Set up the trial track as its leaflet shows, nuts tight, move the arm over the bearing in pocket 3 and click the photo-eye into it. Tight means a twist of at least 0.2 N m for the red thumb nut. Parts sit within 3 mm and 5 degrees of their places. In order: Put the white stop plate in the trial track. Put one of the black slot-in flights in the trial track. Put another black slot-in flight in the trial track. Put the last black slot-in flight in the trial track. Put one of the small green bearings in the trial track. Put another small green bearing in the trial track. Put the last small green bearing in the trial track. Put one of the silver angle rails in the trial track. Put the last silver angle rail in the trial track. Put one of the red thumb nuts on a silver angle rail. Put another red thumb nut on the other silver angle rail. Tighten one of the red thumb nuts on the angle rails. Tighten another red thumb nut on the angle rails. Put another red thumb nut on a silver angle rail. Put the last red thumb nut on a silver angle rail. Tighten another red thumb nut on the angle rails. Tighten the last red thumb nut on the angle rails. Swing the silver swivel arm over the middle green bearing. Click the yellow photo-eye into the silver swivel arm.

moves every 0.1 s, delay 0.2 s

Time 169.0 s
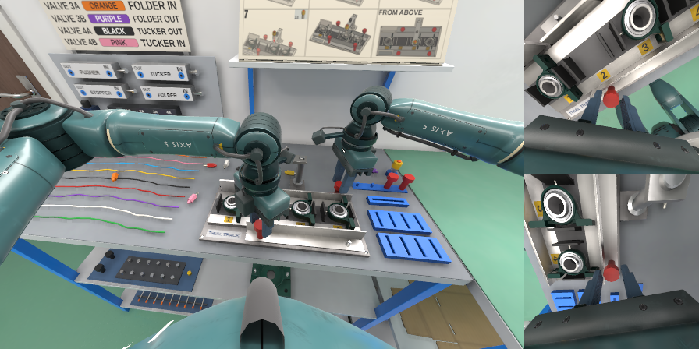C541 R554590339501600499481501598034e612540292 L501589308500600500569500427034e426535309 E500541

R500500500500443500500e500499500 L500500500500443500500
R500500500500444500500 L500500500500444500500
R500500500500445500500 L500500500500445500500
R500500500500444500500 L500500500499444500500
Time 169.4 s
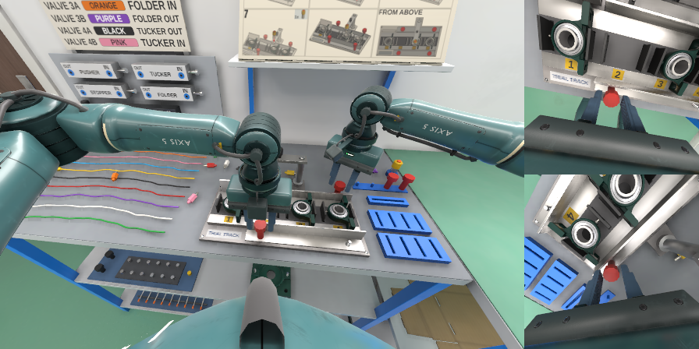C541 R554590339501600499415501553034e612540292 L501589308500600500600500500034e426532309 E500541

R500500500500443500500 L500500500499444500500
R500500500500444500500e500498500 L500500500500444500500e501493499
R500500500500444500500 L500500500500444501500
R500500500500444501500 L500500500500444500500
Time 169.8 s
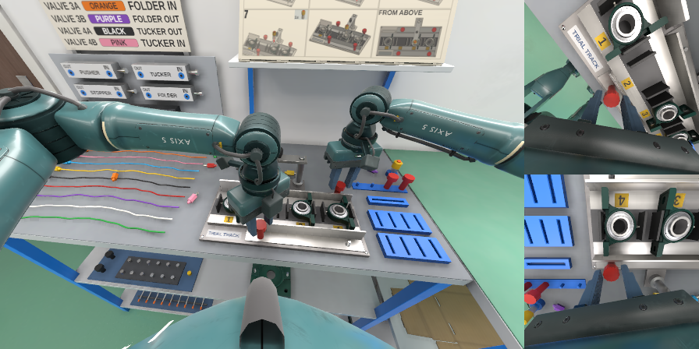C541 R554590339501600499403501476034e612541292 L501589308500600499570500572034e426531308 E500541

R500500500500444501500 L500500500500444500500
R500500500500444500500 L500500500500444500500
R500500500500443500500 L500500500500443500500e501492499
R500500500500443500500 L500500500500443500500
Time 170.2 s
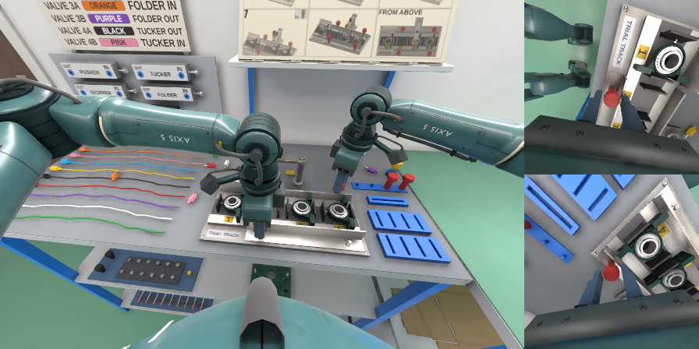C541 R554590339500600499450499414034e612541292 L501589308500600500497500600034e426528308 E500541

R500500500500444500500 L500499500500444500500
R500500500500445500500 L500500500499445500500
R500500500500444500500e500497500 L500500500500444500500e502490498
R500500500500444500500 L500500500500444501500
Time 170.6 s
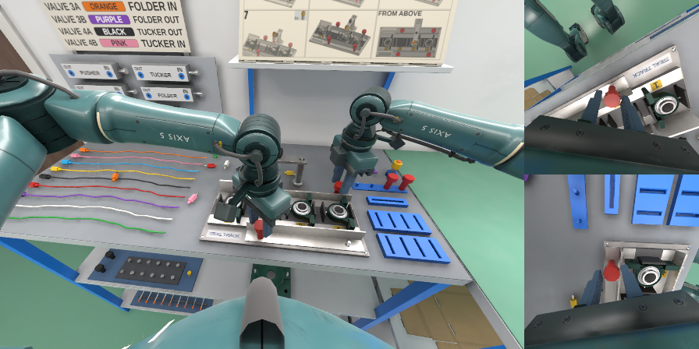C541 R554591339501600499528499404034e612541292 L501589308500600500425500566034e427526308 E500541

R500499500500444500500 L500499500500444501500
R500500500500444500500 L500500500500444500500
R500500500500444500500 L500500500500444500500
R500500500500444500500 L500500500500444500500e502489497
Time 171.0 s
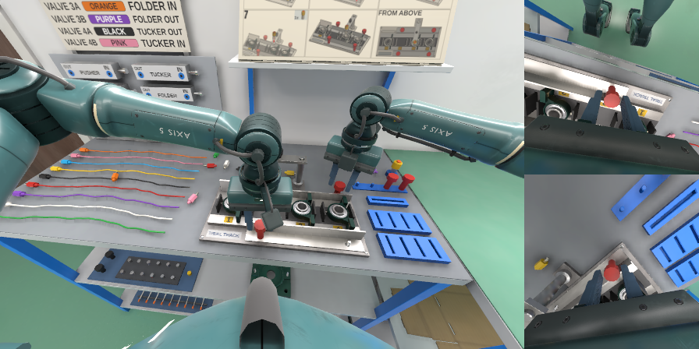C541 R554590339501600499589499454034e612541292 L501589308500600500400500492034e427522307 E500541

R500500500500445500500 L500500501500445500500
R500500500500445500500 L500500500500444500500
R500500500500456500500 L500500500500456500500
R500500500500477500500e501498500 L500500500500477500500
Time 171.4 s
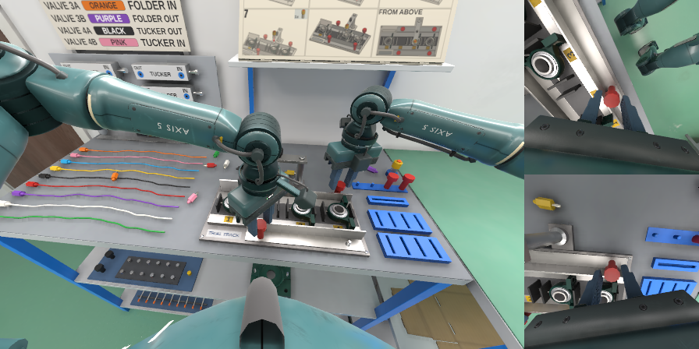C541 R554590339501600499595500532034e612541292 L501589308500600500437500422034e428518306 E500541

hold
hold
hold
hold
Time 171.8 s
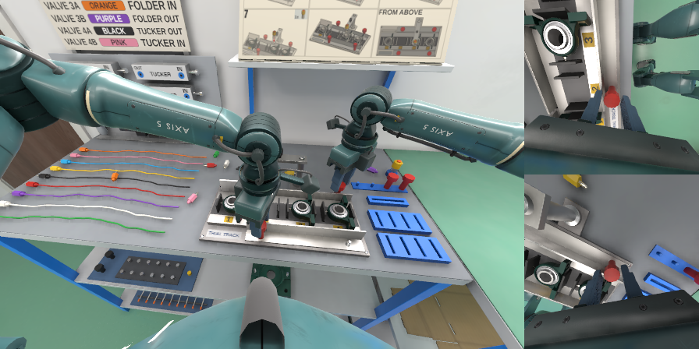C541 R554590339500600499581500559034e612541292 L501589308500600500464500407034e429516306 E500541

hold
R500501500
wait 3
R500500500500500500466 L500500500500500500466
hold
hold
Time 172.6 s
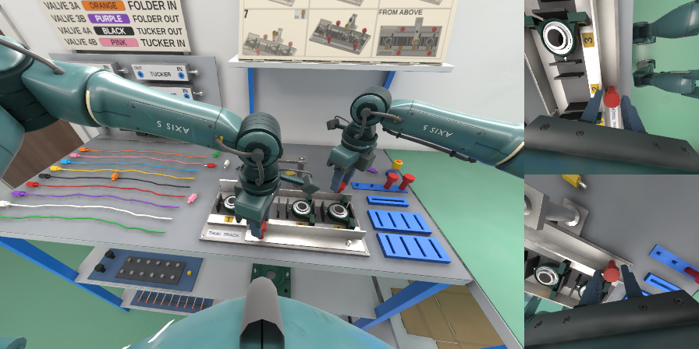C541 R554590339501600499581500559034e612541292 L501589308500600500463500407034e428516306 E500541

hold
hold
hold
hold
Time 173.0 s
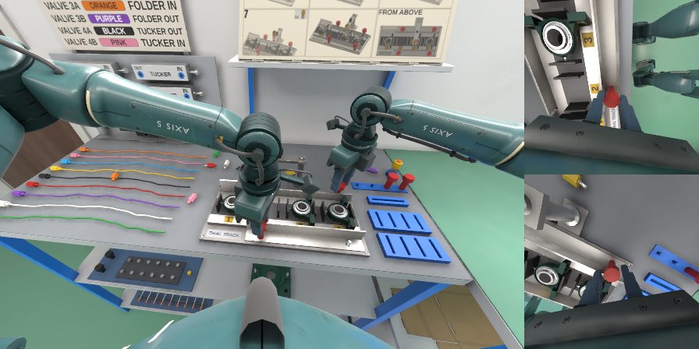C541 R554590339501600499581500559030e612541292 L501589308500600500463500407025e429516306 E500541

hold
R500500500500512500500 L500500500500512500500
R500500500500533500500 L500500500500534500500
R500500500500549500500 L500500500500550500500
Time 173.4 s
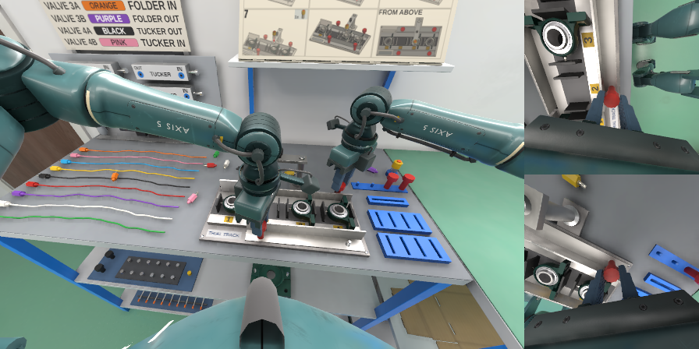C541 R554590339501600500582500557026e612541292 L501589308500600500462500407025e428516306 E500541

R500500500500555500500 L500500500500556500500
R500500500500556500500e500498501 L500500500500556500500
R500500500500556500500 L500500500500556500500
R500500500500556500500 L500500500500556500500
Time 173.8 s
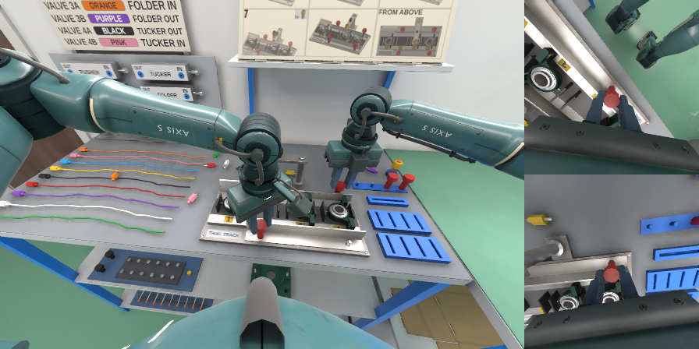C541 R555590339501600499600499492026e612541292 L501589308500600500411500454025e428520306 E500541

R499500500500557500500 L500500500500556500500
R499500500500556500500 L500499500500555500500
R499500500500556500500e500497500 L501499500500556500500e499504501
R499500500500555500500 L501499500500556500500
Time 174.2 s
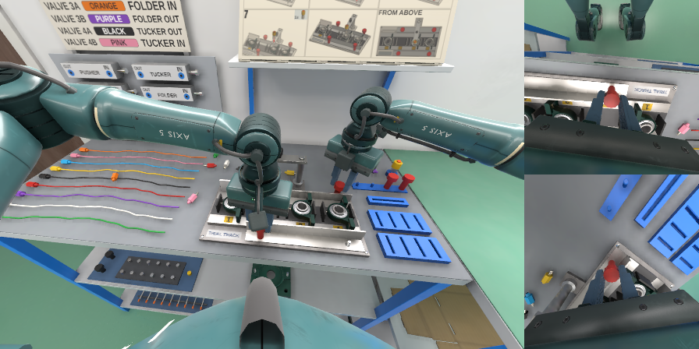C541 R555591339501600499563499422026e612541292 L501589308500600500405500532025e427524307 E500541

R499500500500555500500 L501499500500556499500
R499500500500557500500 L501499500500556499500
R499500500500556500500 L501499500500556499500
R499499500500555500500 L501499500500556499500
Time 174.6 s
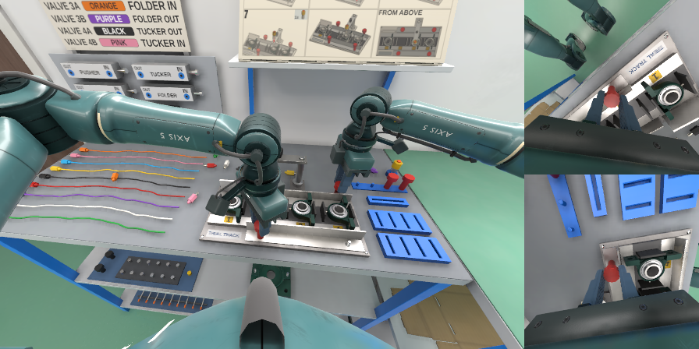C541 R555591339501600499487499401026e612541292 L501589308500600500458500591025e427526308 E500541

R499499501500556500500 L501499500500557499500
R499499501500556500500e500497500 L501499500500556499500e499502500
R499499501500557500500 L501499499500556499500
R499499501500557500500 L501499499500556500500
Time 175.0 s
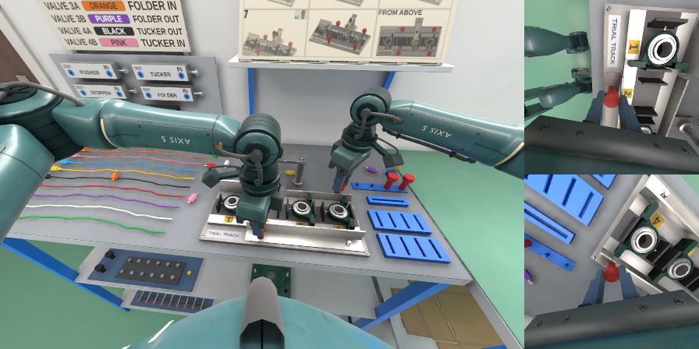C541 R555591339501600499420500440026e612541292 L501589308500600500536500593025e426529308 E500541

R499499501500556500500 L501499499500556500500
R500499501500556500500 L501499499499556499500
R500499501500556500500 L501499499499557499500
R500499501500556499500e500497501 L501499499500557500500
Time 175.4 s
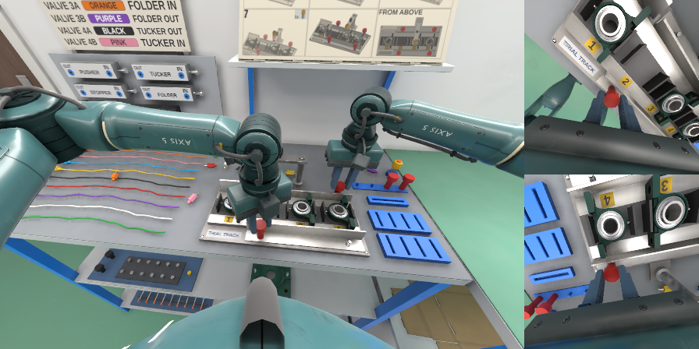C541 R555591339500600499401501517026e612541292 L501589308500600500592500539025e426531308 E500541

R500499501500557499500 L501499499500556500500
R500499501500556499500 L501499499500555499500
R500499501500556499500 L501499499500556499500
R500499501500556499500 L501499499500557500500
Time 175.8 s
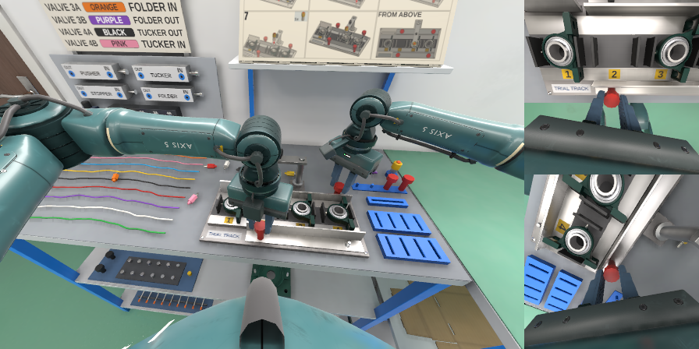C541 R554591339500600499444501583026e613541292 L501590308500600500592500460025e426534309 E500541

R500499501500556500500e500497500 L501499499500556499500e501503500
R500499500500544500500 L500499499500543499500
R500499500500523500500 L500499499500523499500
hold
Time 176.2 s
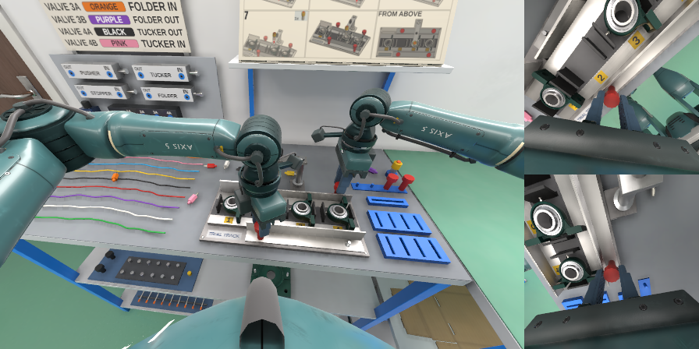C541 R554591339501600499520501598026e613541292 L501590308500600500536500407025e426535309 E500541

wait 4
R500498500
hold
hold
R500498500500500500515 L500499499499500500515
R500498500500500500508 L500499499499500500508
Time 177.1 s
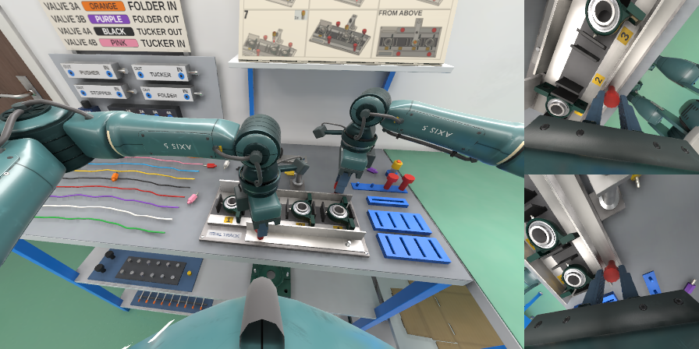C541 R554591339501600499531501595026e612540292 L501590308500600500525500403025e426535309 E500541

hold
L500500501
hold
hold
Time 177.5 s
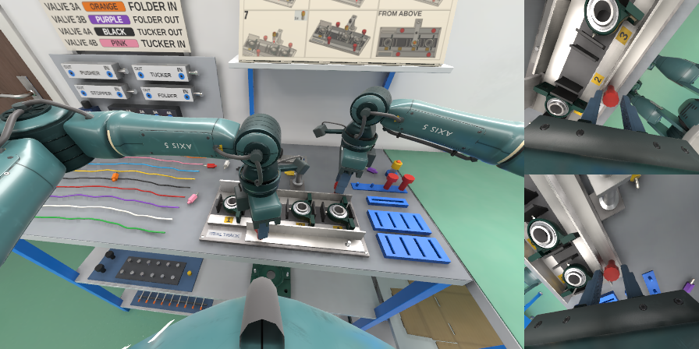C541 R554590339501600499531501595034e612540292 L501589308500600500525500403033e426535309 E500541

R500500500500488500500 L500500500500491500500
R500500500500466500500 L500500500500475500500
R500500500500450500500 L500500500500464500500
R500500500500445500500 L500500500500460500500
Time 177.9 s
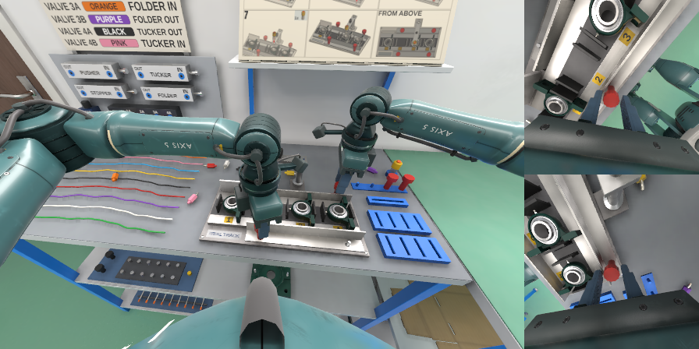C541 R554591339501600499519501598034e612540292 L501589308500600499534499406033e426535309 E500541

R500500500500444500500 L500500500500460500500
R500500500500444500500 L500500500500460501500e502495500
R500500500500444500500 L500500500500459501500
R500500500500445500500 L500499500500459500500
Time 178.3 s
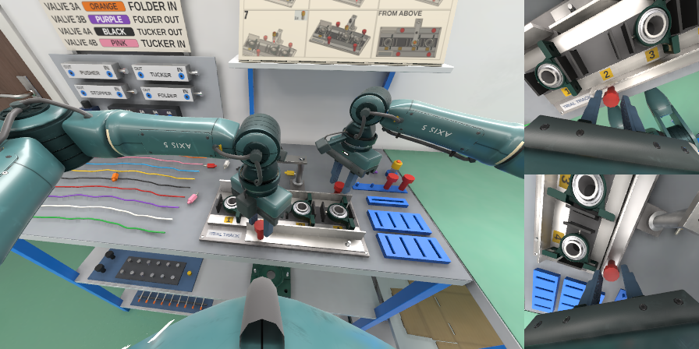C541 R554591339501600499443501582034e612541292 L501589308500600500579500439033e426535309 E500541

R500500500500445500500e501498500 L500500500500460500500
R500500500500445500500 L500500500500460500500
R501500500500444500500 L500500500500460500500
R500500500500444501500 L500500500500459500500e499494499
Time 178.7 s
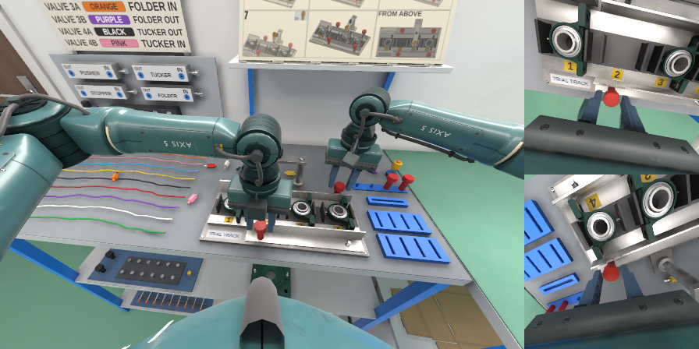C541 R554591339501600499401501517034e612541292 L501590308500600500600500493033e426533309 E500541

R500499500500444501500 L500500500500459500500
R500499500500444500500e500499501 L500499500500459500500
R500500500500445500500 L500500500500460500500
R500500500500444500500 L500500500500460500500
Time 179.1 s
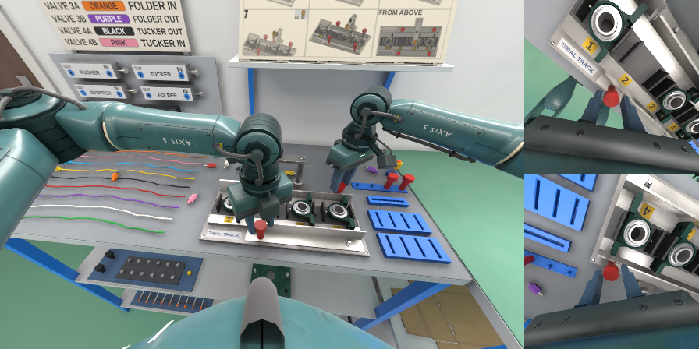C541 R554590339500600499420500440034e612541292 L501589308500600500586500550033e426531309 E500541

R500501500500444500500 L500500500500459500500
R500500500500444500500 L500500500500459500500
R500500500500444500500e500498501 L500500500500460500500
R500500500500444500500 L500500500500459500500
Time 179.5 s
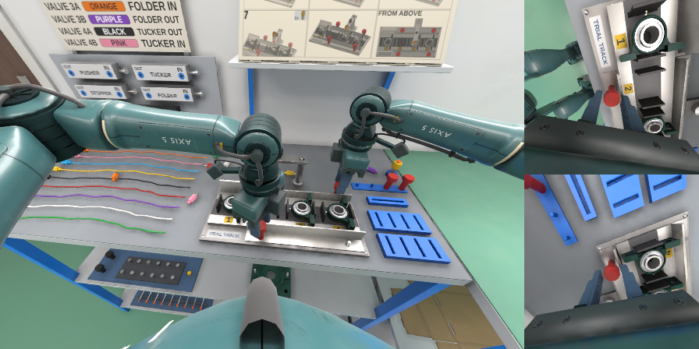C541 R554591339501600499487499401034e612541292 L501589308500600500544500590033e426530308 E500541

R500500500500445500500 L500500500500460500500e501494499
R500500500500445500500 L500500500500460500500
R500500500500456500500 L500500500500468500500
R500500500500477500500 L500500500500483500500
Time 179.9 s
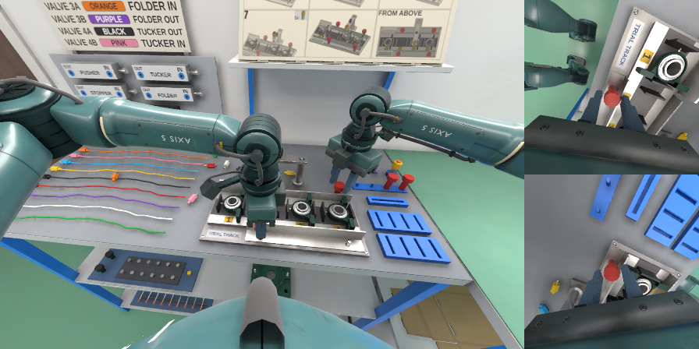C541 R554590339501600499563499422034e612541292 L501589308500600500487500599033e426528308 E500541

hold
hold
R500500500499500500466 L500500500500501500466
hold
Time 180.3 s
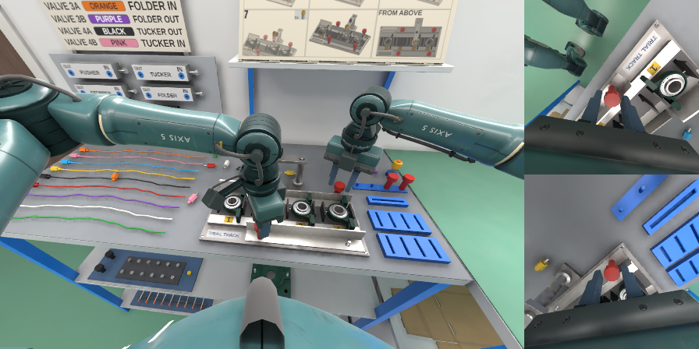C541 R554590339501600500583499445034e612541292 L501589308500600500465500594033e427527308 E500541

hold
hold
R500500500501512500500 L500500500500507500500
R500500500501534500500 L500500500500521500500
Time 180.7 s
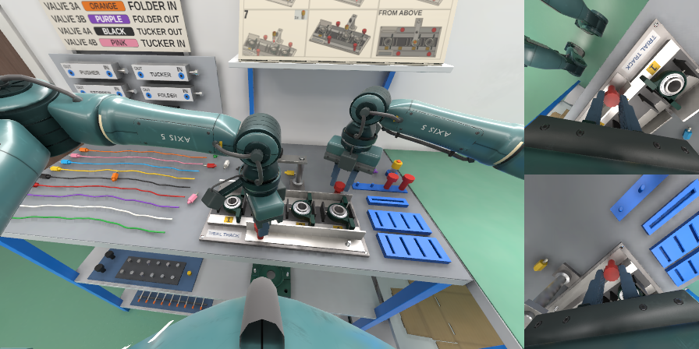C541 R555590339501600499583498445026e612541292 L501589308500600500466500594026e427527308 E500541

R500500500500550500500e501498500 L500500500500531500500
R500500500500555500500 L500500500500534500500
R499500500500556500500 L500500500500535500500
R500500500500556500500 L500500500500535500500
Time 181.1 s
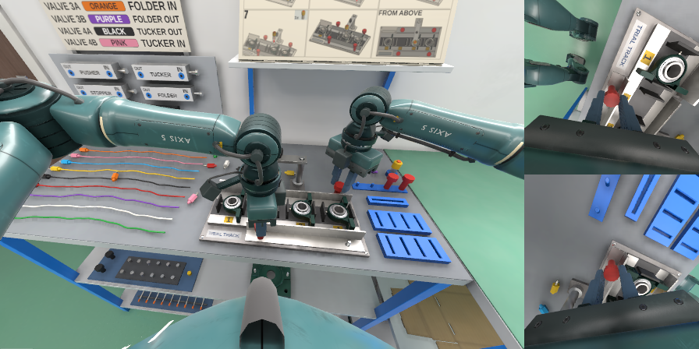C541 R555591339501600499546498411026e612541292 L501589308500600500497500600026e426528308 E500541

R500500500500555500500 L500500500500535500500
R500500500500556500500e501498500 L500499500500535500500
R500499500500555500500 L500499500500534500500
R500499500500556500500 L500499500500534500500
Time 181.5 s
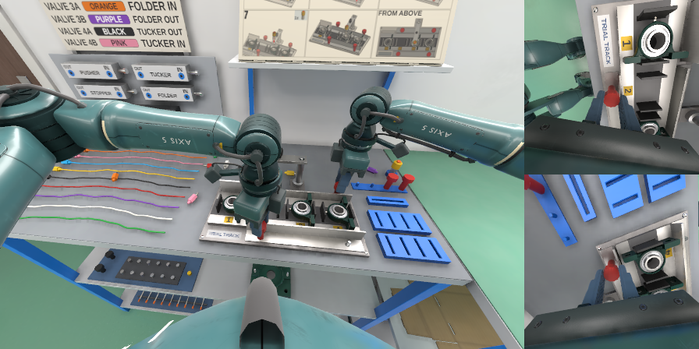C541 R555591339501600499468499405026e612541292 L501589308500600500546500589026e426530308 E500541

R500499500500556500500 L500499500500535500500
R500499500500556499500 L500499500500535500500
R500499500500555499500 L500499500500535500500
R500499500500556499500e500496500 L500499500500535500500e501501500
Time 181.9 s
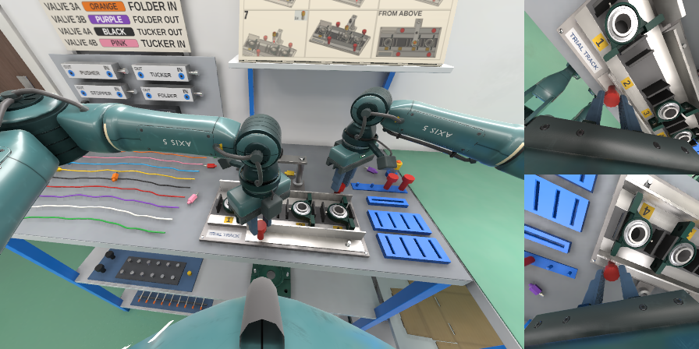C541 R555591339500600499409500458026e613541292 L501590308500600500583500556026e426532309 E500541

R500499500500556499500 L501499500500535500500
R500499500500557499500 L501499500500536500500
R500499500500544499500 L501499500500528499500
R500499500500523500500 L501499500500515499500
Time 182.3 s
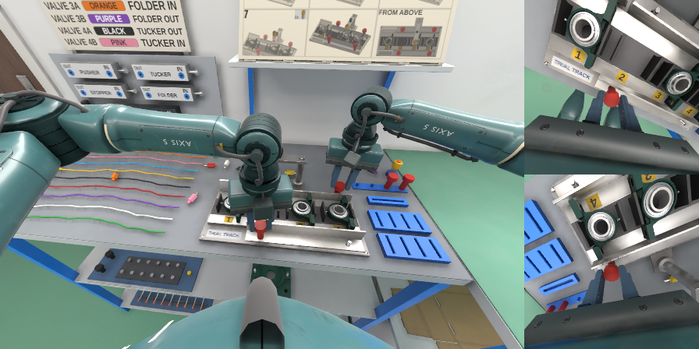C541 R555590339500600499406501535027e613540292 L501589308500600500600500510026e426532309 E500541

hold
L501500500500502500500
hold
R500500500500501500515 L501500500500502500515
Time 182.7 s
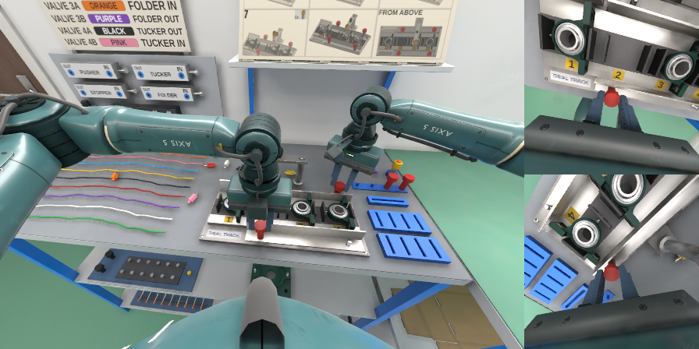C541 R555590339501600499420501561026e612540292 L501589308500600500600500492025e426533309 E500541

R500500500500501500508 L501500500500501500508
L500500499500501500500
hold
R501495500 L499493500
R503486501 L500481500
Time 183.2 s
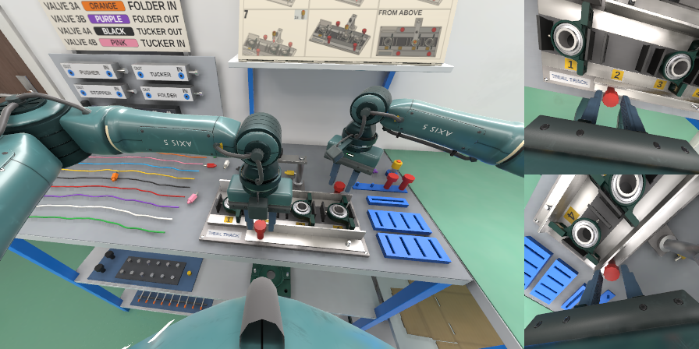C541 R555590339501600499421501561034e612540292 L501589308500600500600500491033e426533309 E500541

R514484502 L490474499
R531490505 L474475498
R543498507500499500500 L459481497e460490484
R547502508 L452488496e453494479
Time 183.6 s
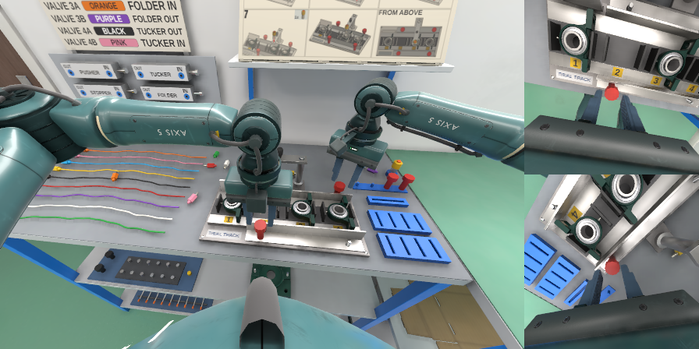C541 R557586340501600499421501561034e613539291 L500583308500600500600500490033e425530308 E500541

R548505508500499500500 L448493495
R547506509500499500500 L447495495
R547506511500498500504 L447495495
R544505513 L448495495
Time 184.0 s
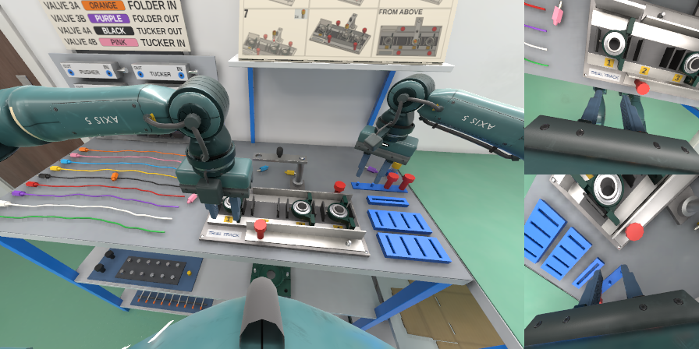C541 R575586343500600499420501560034e620539284 L481577306500600500600500490033e406527300 E500541

R539504515 L447495496
R527503514501499500497 L448495496
R515502511 L448495496e465505453
R506501505500499499500 L448495495
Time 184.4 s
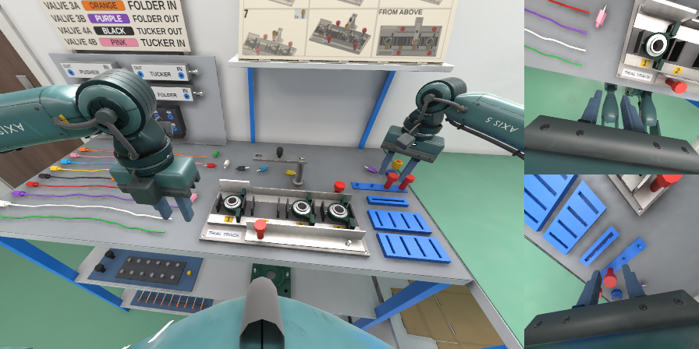C541 R594588348500600498419501559038e623540280 L459575304500600500600500490033e387531284 E500541

L447494495
L447494496
R500499501 L454495496
L464497497
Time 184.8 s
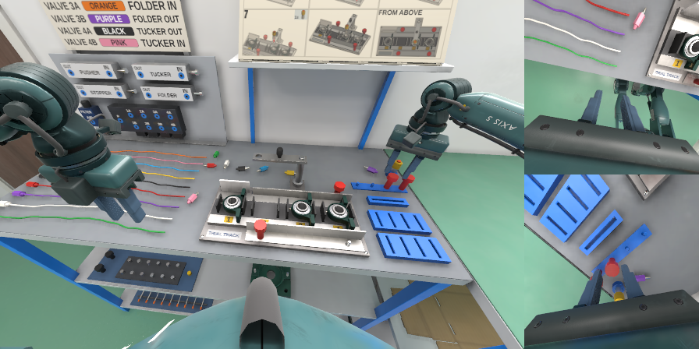C541 R598589351500600499418501558035e623541281 L437572301501600500600499490033e374534263 E500541

L477498498
hold
hold
L500500501
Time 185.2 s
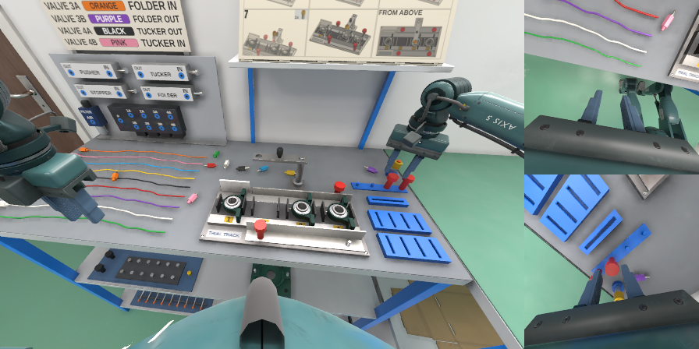C541 R598589351501600499418501558035e622540281 L422571300501600500600499490033e370537250 E500541

hold
hold
hold
hold
